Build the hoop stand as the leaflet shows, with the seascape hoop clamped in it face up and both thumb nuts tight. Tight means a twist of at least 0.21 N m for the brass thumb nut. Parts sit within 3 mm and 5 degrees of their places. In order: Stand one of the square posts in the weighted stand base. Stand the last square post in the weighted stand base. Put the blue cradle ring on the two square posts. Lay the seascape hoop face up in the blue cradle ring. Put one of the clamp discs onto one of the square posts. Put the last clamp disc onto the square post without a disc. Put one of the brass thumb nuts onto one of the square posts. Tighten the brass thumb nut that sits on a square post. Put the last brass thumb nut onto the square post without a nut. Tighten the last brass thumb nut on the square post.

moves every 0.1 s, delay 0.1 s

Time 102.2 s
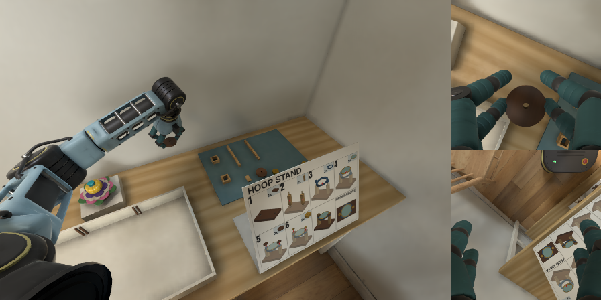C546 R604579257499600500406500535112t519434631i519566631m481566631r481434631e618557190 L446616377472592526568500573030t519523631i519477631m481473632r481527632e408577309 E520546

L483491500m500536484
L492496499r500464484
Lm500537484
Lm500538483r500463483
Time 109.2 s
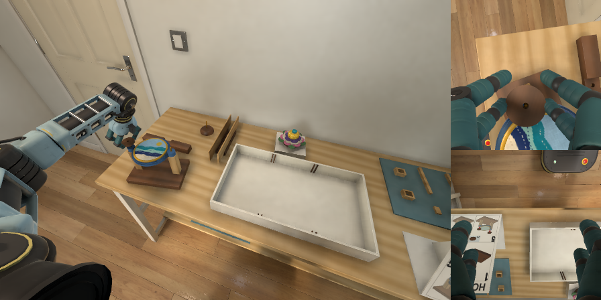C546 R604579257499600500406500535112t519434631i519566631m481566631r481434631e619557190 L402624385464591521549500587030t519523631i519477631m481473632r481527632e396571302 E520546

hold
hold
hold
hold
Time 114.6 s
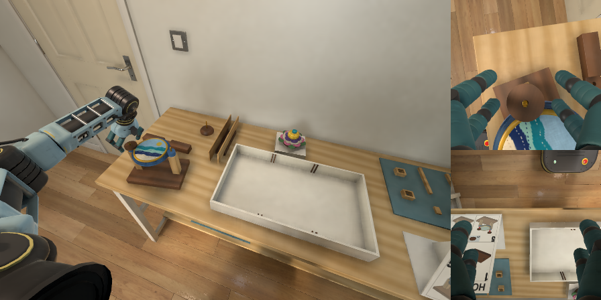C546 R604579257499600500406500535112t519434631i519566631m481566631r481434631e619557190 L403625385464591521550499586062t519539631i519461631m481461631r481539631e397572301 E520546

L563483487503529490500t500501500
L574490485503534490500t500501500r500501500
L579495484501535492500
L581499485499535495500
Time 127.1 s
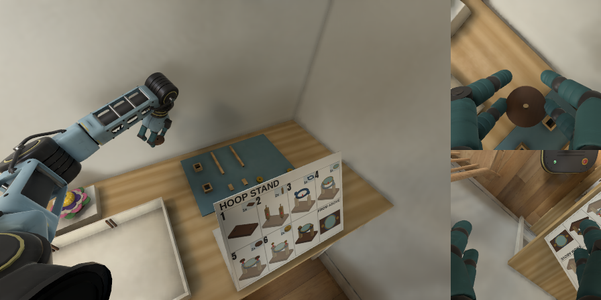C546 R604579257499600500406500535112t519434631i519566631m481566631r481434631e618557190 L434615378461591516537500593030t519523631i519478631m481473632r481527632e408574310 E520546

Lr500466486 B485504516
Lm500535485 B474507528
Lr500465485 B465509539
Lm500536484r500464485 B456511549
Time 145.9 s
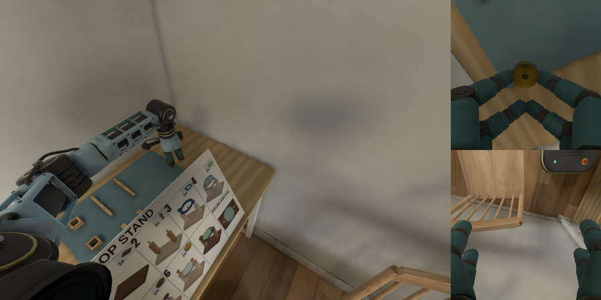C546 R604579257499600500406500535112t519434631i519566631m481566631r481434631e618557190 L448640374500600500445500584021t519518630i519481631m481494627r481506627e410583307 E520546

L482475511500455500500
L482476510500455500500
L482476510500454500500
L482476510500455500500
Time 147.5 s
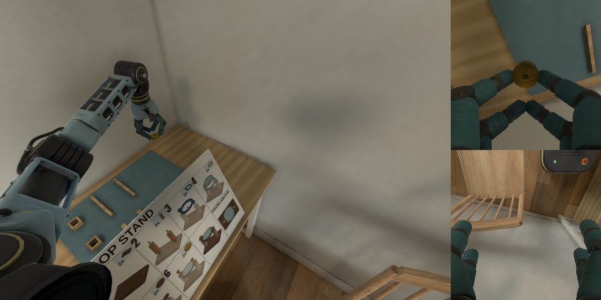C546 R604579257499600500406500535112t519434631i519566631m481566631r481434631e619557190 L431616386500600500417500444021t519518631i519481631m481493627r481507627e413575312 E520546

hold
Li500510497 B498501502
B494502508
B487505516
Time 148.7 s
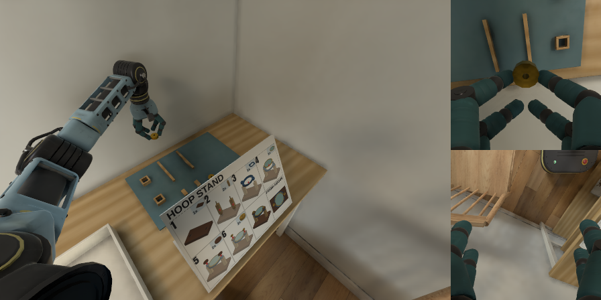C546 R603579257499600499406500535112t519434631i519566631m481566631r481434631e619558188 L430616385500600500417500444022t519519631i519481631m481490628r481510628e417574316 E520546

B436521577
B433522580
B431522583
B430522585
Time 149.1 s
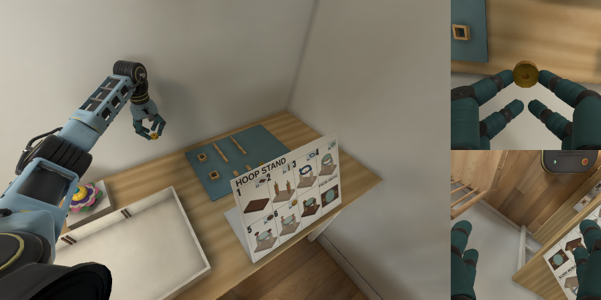C546 R603578257500600499406500535112t519434631i519566631m481566631r481434631e620558188 L430616385500600500417500444022t519519631i519481631m481490628r481510628e418574317 E520546

B430522585
B430522584
B431522582
B434521580
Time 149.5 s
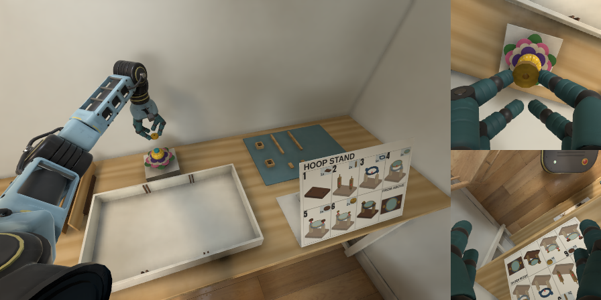C546 R604578257500600499406500535112t519434631i519566631m481566631r481434631e621557188 L431616385500600500417500444022t519519631i519481631m481490628r481510628e419574317 E520546

B437521577
B440520574
B443519569
B448517562
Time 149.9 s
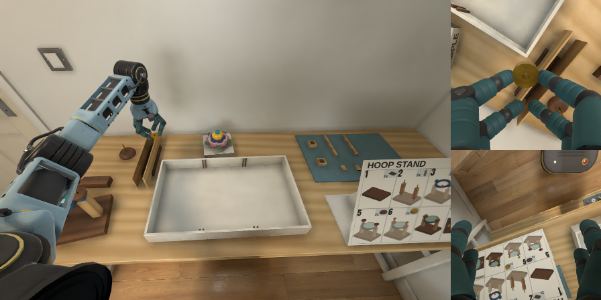C546 R604578257500600500406500535112t519434631i519566631m481566631r481434631e619557190 L431616386500600500417500444022t519519631i519481631m481490628r481510628e413574312 E520546

B454516556
B460514549
B466512541
B473510533
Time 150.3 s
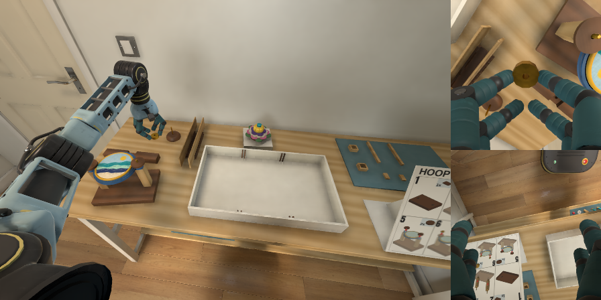C546 R604578257500600500406500535112t519434631i519566631m481566631r481434631e619557191 L431616386500600500417500444022t519519631i519481631m481490628r481510628e414574313 E520546

B480508525
B487505517
hold
hold
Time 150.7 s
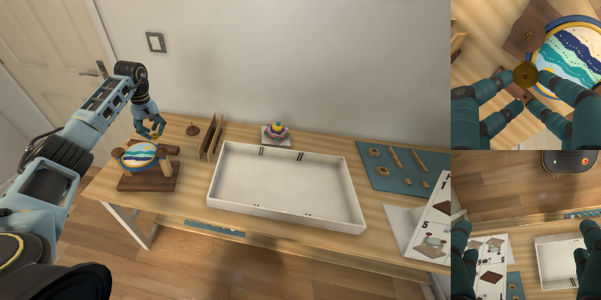C546 R604578257500600500406500535112t519434631i519566631m481566631r481434631e620557191 L431616386500600500417500444022t519519631i519481631m481490628r481510628e414574314 E520546

hold
hold
hold
hold
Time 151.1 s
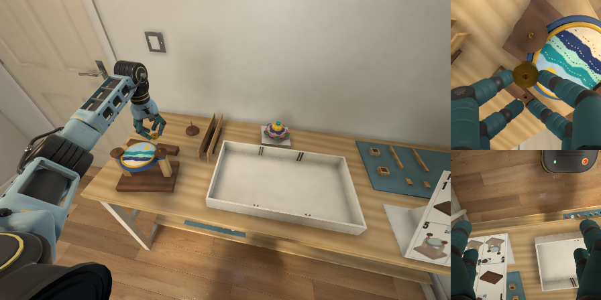C546 R603579257499600499406500535112t519434631i519566631m481566631r481434631e618557190 L430616386500600500417500444022t519519631i519481631m481490628r481510628e412574312 E520546

L499499498
hold
hold
L505505489
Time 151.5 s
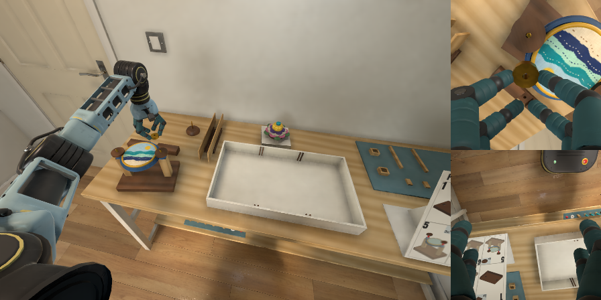C546 R604579257499600500406500535112t519434631i519566631m481566631r481434631e619557190 L431616386500600500417500444022t519519631i519481631m481490628r481510628e413574312 E520546

L510511479
L511516475
L510517477t500492498i500513496m500502500r500498500
L507513485t500491497i500515495m500504499r500496499
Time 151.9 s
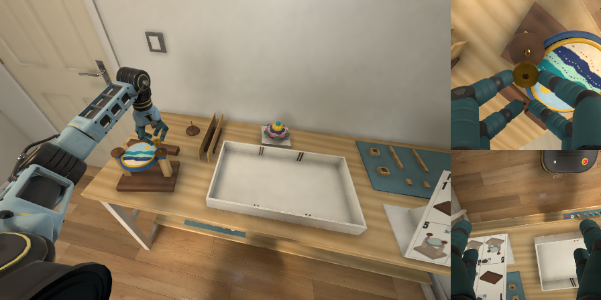C546 R604579257499600500406500535112t519434631i519566631m481566631r481434631e619557190 L433620380500600500417500444022t519519631i519481631m481490628r481510628e409577309 E520546

Lt500490496i500517494m500506498r500494498
Lt500491497i500514495m500502499r500497499
Lt500494499i500510497m500497501r500503501
hold
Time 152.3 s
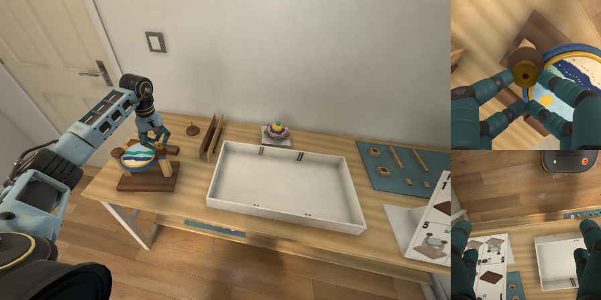C546 R604579257499600500406500535112t519434631i519566631m481566631r481434631e618557190 L435622378500600500417500444021t519518631i519481631m481493627r481507627e407579307 E520546

Lt500494498
hold
L499500499
L499502499
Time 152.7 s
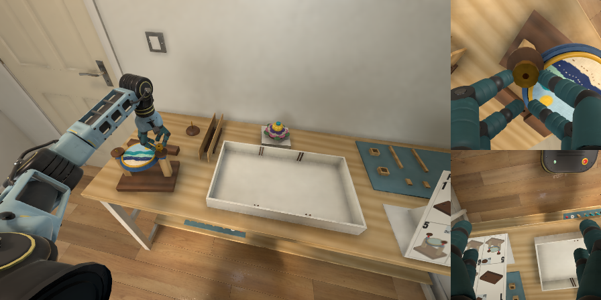C546 R604579257499600500406500535112t519434631i519566631m481566631r481434631e619557190 L435622378500600500417500444022t519519631i519481631m481491628r481510628e407579307 E520546

L499503499
L499505499
L499505499
L500506499
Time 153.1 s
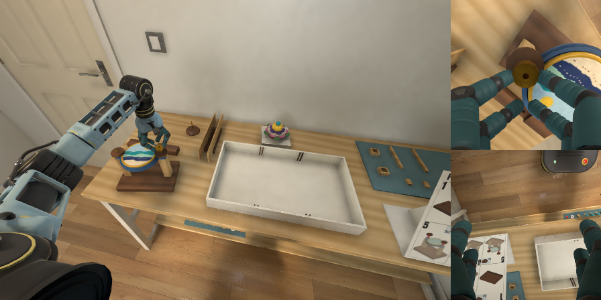C546 R604579257499600500406500535112t519434631i519566631m481566631r481434631e619557190 L435624378500600500417500444022t519519631i519481631m481490628r481510628e407579307 E520546

L500506499
hold
L500502498
hold
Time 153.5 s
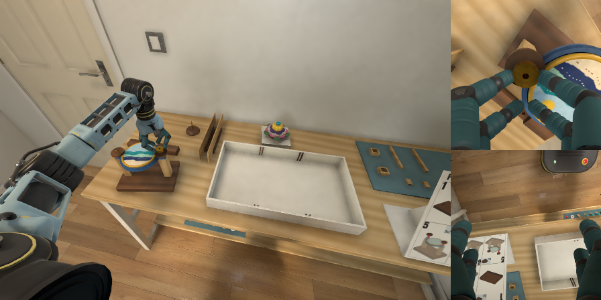C546 R604579257499600500406500535112t519434631i519566631m481566631r481434631e619557190 L435626378500600500417500444022t519519631i519481631m481490628r481510628e407580307 E520546

hold
hold
L503500501500523500500
L507500503500547500500
L511500503500565500500
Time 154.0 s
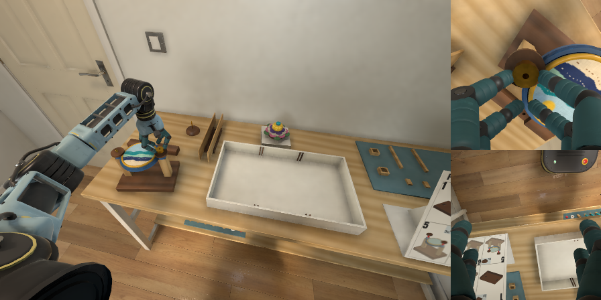C546 R604579257499600500406500535112t519434631i519566631m481566631r481434631e619557190 L435626378500600500417500445022t519519631i519481631m481490628r481510628e407580307 E520546

L513500501500572500500t500493498i500512496m500502499r500498499
L513500497500574500500t500492498i500514495m500504499r500496499
L512500495501575500500t500490497i500516494m500506498r500494498
L511500492500575500500t500489496i500518493m500506497r500494497
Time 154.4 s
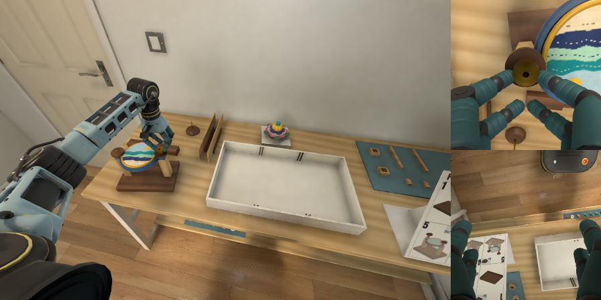C546 R603579257499600500406500535112t519434631i519566631m481566631r481434631e618557190 L439626379500600500402500522020t519518631i519481631m481492628r481509628e409578309 E520546

L510500490500574500500t500488496i500520492m500506497r500493497
L507500488500574500500i500521492m500507497r500493497
L505500487500574499500
L502500486500575499500
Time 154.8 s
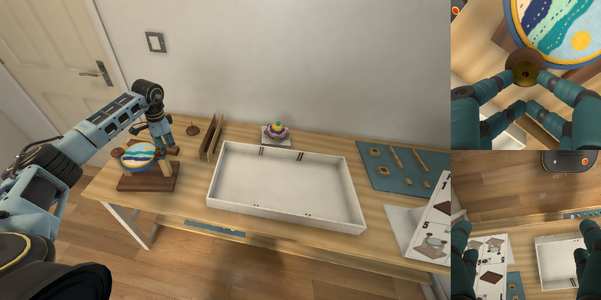C546 R603579257499600500406500535112t519434631i519566631m481566631r481434631e618557190 L442626376499600500451500587019t519517631i519482631m481494627r481506627e407577308 E520546

L499500486500575500500
L497500486500575500500
L494500487500574500500
L492500489499574500500
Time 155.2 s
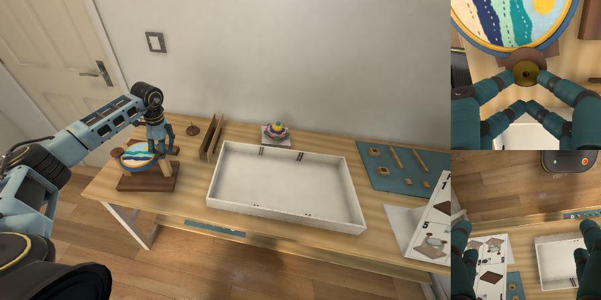C546 R604579257499600500406500535112t519434631i519566631m481566631r481434631e618557190 L443626372500600501534500594019t519517631i519482631m481494627r481506627e403575306 E520546

L489500490499574500500
L488500492499575500500
L486500495500575500500
L486500498500575500500
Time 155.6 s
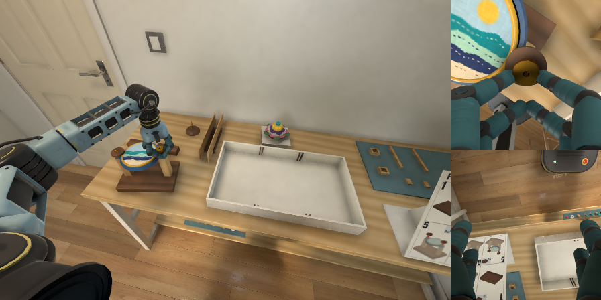C546 R604579257499600500406500535112t519434631i519566631m481566631r481434631e618557190 L440626369500600500593500538019t519517631i519482631m481494627r481506627e399573304 E520546

L486499501500574500500
L487499504499574500500
L488500506499574500500
L490500508500574500500
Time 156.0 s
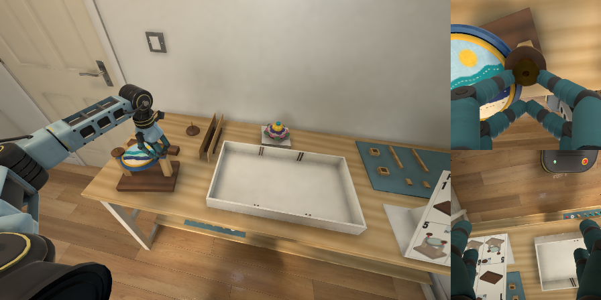C546 R604579257499600500406500535112t519434631i519566631m481566631r481434631e619557190 L436626369500600500590500456019t519517631i519482631m481494627r481506627e397571303 E520546

L493500510500575500500
L495500511500575500500
L497500511500571500500
L499499508500551500500
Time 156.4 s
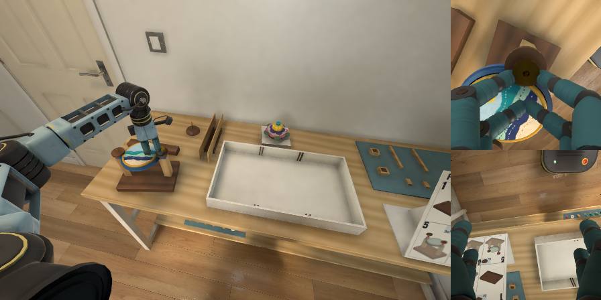C546 R604579257499600500406500535112t519434631i519566631m481566631r481434631e619557190 L433626372500600500537500407019t519517631i519483631m481494627r481506627e398570304 E520546

L500499504500529500500
hold
Lt500492497i500514494m500501499r500499499
Lt500495499i500509497m500496501r500504501
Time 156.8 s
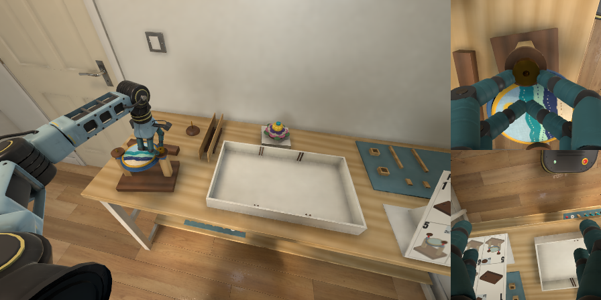C546 R604579257499600500406500535112t519434631i519566631m481566631r481434631e619557190 L432626374500600499482499402019t519517631i519483631m481494627r481506627e400570305 E520546

hold
L500500499t500497499i500505498m500499500r500501500
Lt500499500i500501500m500502500r500498500
Lt500502500i500498500m500500499r500500499
Lt500504500i500497500m500497500r500503500
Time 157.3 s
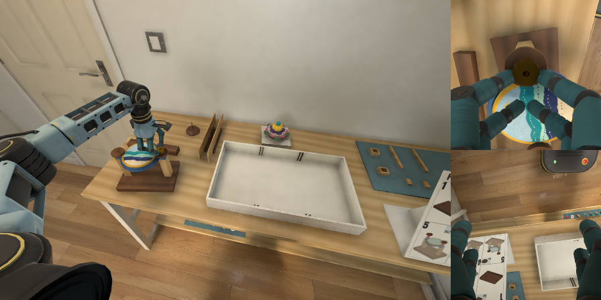C546 R604579257499600500406500535112t519434631i519566631m481566631r481434631e619557190 L432626374500600500481500402021t519518631i519481631m481491628r481509628e400570305 E520546

Lt500510500i500491500m500487502r500513502
Lt500508500i500490500m500485503r500515503
Lt500504500i500494500m500486503r500513503
Li500499500r500508502
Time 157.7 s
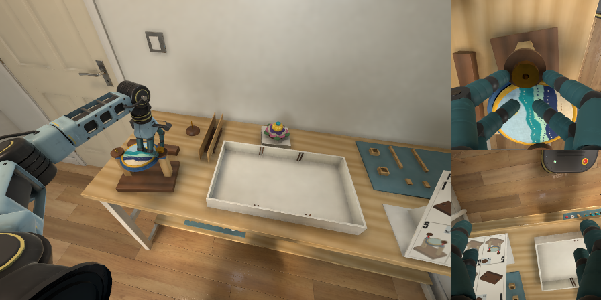C546 R604579257499600500406500535112t519434631i519566631m481566631r481434631e619557190 L433626374500600500481499402037t519527631i519474631m481483629r481518629e400570305 E520546

Lm500495501r500505501
hold
L500499497500487500500m500498500
L500499493500464500500
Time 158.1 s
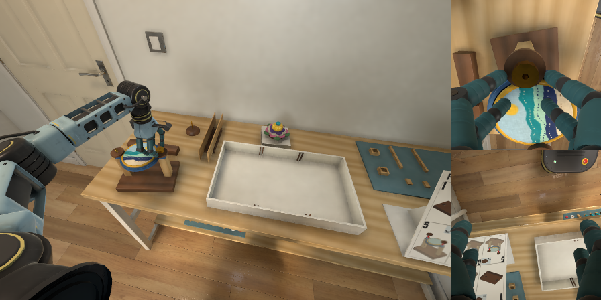C546 R604579257499600500406500535112t519434631i519566631m481566631r481434631e619557190 L432626374500600500481500402039t519527631i519472631m481474631r481526631e400570305 E520546

L501499489501442500500r500501500
L503500488501429500500
L506500488500424500500
L509500489500423500500
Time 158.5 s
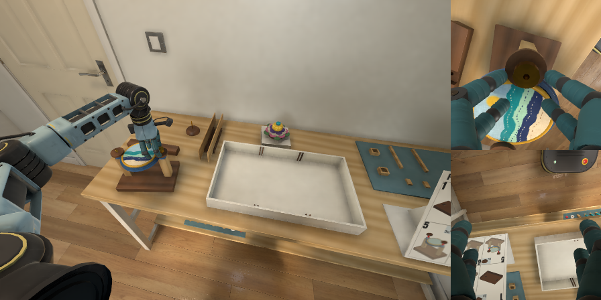C546 R604579257499600500406500535112t519434631i519566631m481566631r481434631e619557190 L433626372500600500533500405039t519527631i519472631m481473631r481527631e398570303 E520546

L510500491500422500500
L512499494500422500500
L512499496500423500500
L512499498500423500500
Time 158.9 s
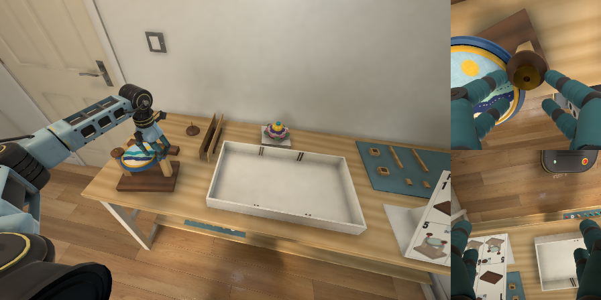C546 R604579257499600500406500535112t519434631i519566631m481566631r481434631e619557190 L436626369500600500589500455039t519527631i519472631m481473631r481527631e398571303 E520546

L512499501500423500500
L511500504501422500500
L510500506501422500500
L508500508500423500500
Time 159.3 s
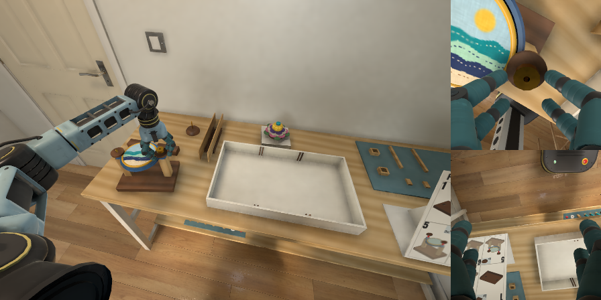C546 R604579257499600500406500535112t519434631i519566631m481566631r481434631e619557190 L440626369500600500592500539039t519527631i519472631m481473631r481527631e400573304 E520546

L506499510500423500500
L503499511500423500500
L501499511501423500500
L498499511501423500500
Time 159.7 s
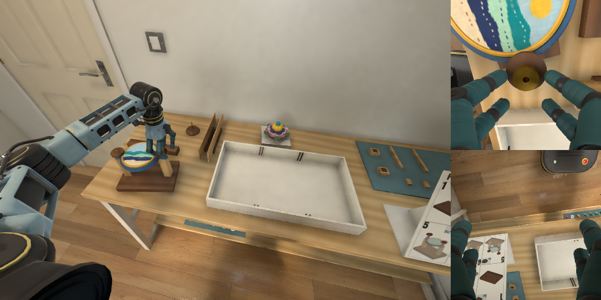C546 R604579257499600500406500535112t519434631i519566631m481566631r481434631e619557190 L442626373500600500518500598039t519527631i519472631m481473631r481527631e404575307 E520546

L495500510500423500500
L492500509500422500500
L490500507500422500500e508508502
L489500505500423500500
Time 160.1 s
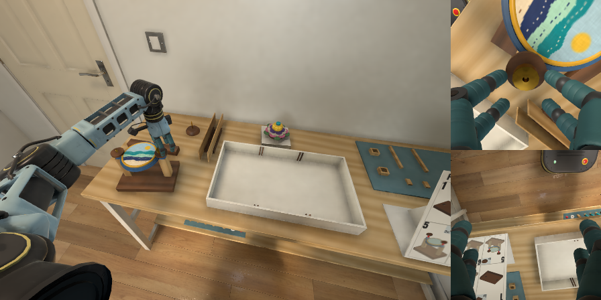C546 R604579257499600500406500535112t519434631i519566631m481566631r481434631e618557190 L442626376500600500444500583039t519527631i519472631m481473631r481527631e407577308 E520546

L488500502500423500500
L487500500500423501500
L487499498500423501500
L488499495500423500500
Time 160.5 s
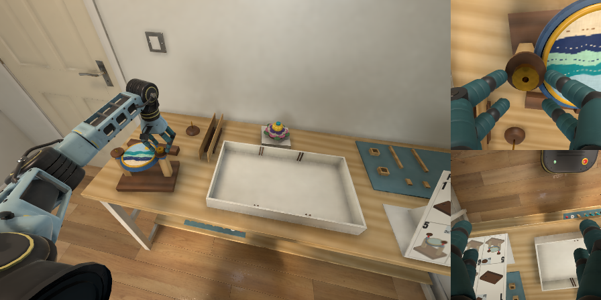C546 R604579257499600500406500535112t519434631i519566631m481566631r481434631e618557190 L438626378500600500400500499039t519527631i519472631m481473631r481527631e408579308 E520546

L491499494500436500500t500488500i500512500m500512500r500488500
L494499495500459500500t500497499i500505499m500504499r500496499
Lt500493498i500512497m500511497r500489497
L499500498t500499500i500501500m500505500r500495500
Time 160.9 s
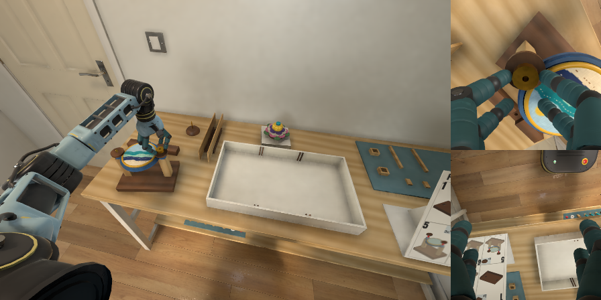C546 R604579257499600500406500535112t519434631i519566631m481566631r481434631e619557190 L435626377500600500427500432026t519521631i519478631m481479631r481521631e407581306 E520546

L501500500500511500500t500501500i500499500m500503501r500497501
L505500502500536500500m500502502r500498502
L508500504500558500500t500497499i500506498m500503499r500497499
L511499503500571500500t500491498i500514496m500510496r500490496
